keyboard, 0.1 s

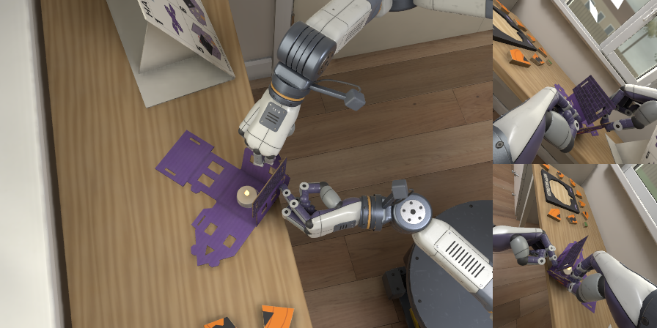R 30 1013 510, -6 99 13, -52 8 -85, 0, tips 17 40 124, 22 52 125, 8 51 124, -11 43 56, -22 42 51. L 59 1059 458, -77 4 64, 64 0 77, 0, tips 21 -44 80, 17 -48 124, 6 -44 74, -10 -40 66, -22 -39 60. Camera 1835, -1 90 43, 100 1 0

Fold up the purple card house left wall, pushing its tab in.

R> d1 f1 w1 k1 j1
